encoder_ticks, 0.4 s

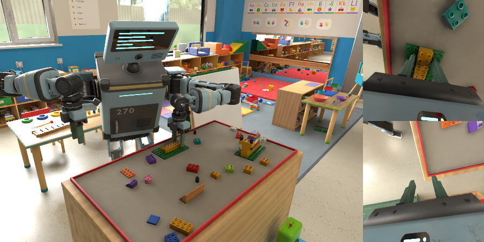R joints 151 58 -105 114 -71 94 -58, 449 -289 167, 0 0 -100, 92 39 0, 42. L joints 119 44 -90 132 88 -89 21, 373 155 32, 1 -1 -100, 92 38 0, 42. Torso joints 366. Base. Camera 1383 -243 598, -85 35 -38, 37 93 2
3764,2712,856,3345,1239,3121,1383,42,3401,2554,1023,3555,3053,1033,2282,42,366,0,0,2048

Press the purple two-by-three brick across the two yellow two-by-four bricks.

3763,2712,855,3345,1239,3120,1383,42,3423,2549,1021,3551,3075,1033,2291,54,367,0,0,2048
